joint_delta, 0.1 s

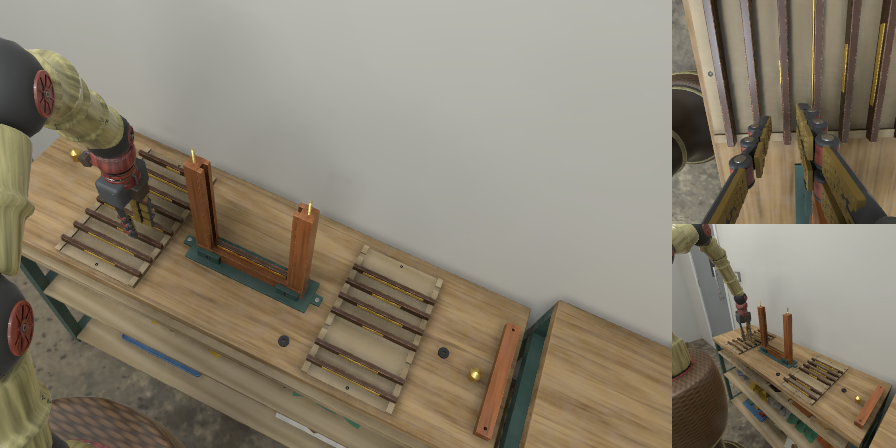R joints -29 26 33 89 0 31 119, 524 276 79, -1 -1 -100, 100 1 -1, 27. Torso joints 245. Base. Camera 72 -278 1103, 54 15 -83, 42 -90 12

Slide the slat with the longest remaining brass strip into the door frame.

R497549479440506527498500 B500500500
